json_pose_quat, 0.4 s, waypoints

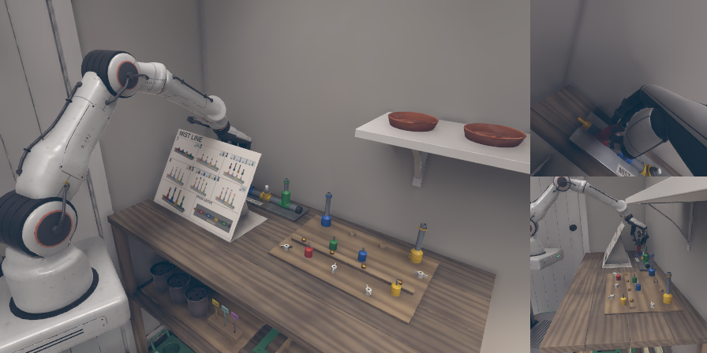R 721 377 113, 0 0 -100, 92 39 0, 22, tips 21 44 176, 34 88 178, 9 88 178, -14 55 91, -30 56 84. Base. Camera 109 -727 639, 53 74 -41, 82 -57 2
{"arm": {"position": [0.721, 0.377, 0.113], "rotation": [0.002, 0.552, 0.834, -0.001], "gripper": 0.022, "thumb": [0.021, 0.044, 0.176], "index": [0.034, 0.088, 0.178], "middle": [0.009, 0.088, 0.178], "ring": [-0.014, 0.055, 0.091], "little": [-0.030, 0.056, 0.084]}, "base": [0.000, 0.000, 0.000]}

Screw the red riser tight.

{"arm": {"position": [0.722, 0.376, 0.114], "rotation": [-0.001, 0.431, 0.903, 0.001], "thumb": [0.021, 0.045, 0.176], "ring": [-0.014, 0.057, 0.094]}}
